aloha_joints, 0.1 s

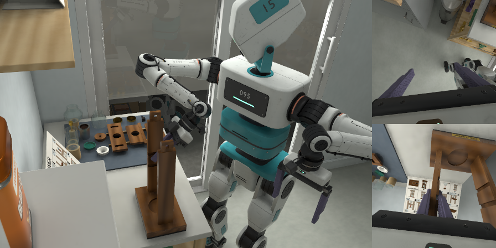R joints 102 26 -107 128 55 -102 127, 467 -153 218, 64 -31 -71, 44 90 0, 20. L joints 142 83 -125 124 -76 100 -139, 329 369 267, 0 0 -100, 0 -100 0, 128. Torso joints 385. Base. Camera 1129 646 1042, -60 -58 -54, -72 69 5
[2.480, 1.441, -2.183, 2.163, -1.319, 1.753, -2.431, 1.00, 1.774, 0.458, -1.868, 2.227, 0.963, -1.779, 2.216, 0.15, 0.385, 0.000, 0.000, 0.000]

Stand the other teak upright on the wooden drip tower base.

[2.480, 1.442, -2.183, 2.164, -1.319, 1.754, -2.431, 1.00, 1.756, 0.456, -1.881, 2.226, 0.939, -1.775, 2.227, 0.00, 0.385, 0.000, 0.000, 0.000]
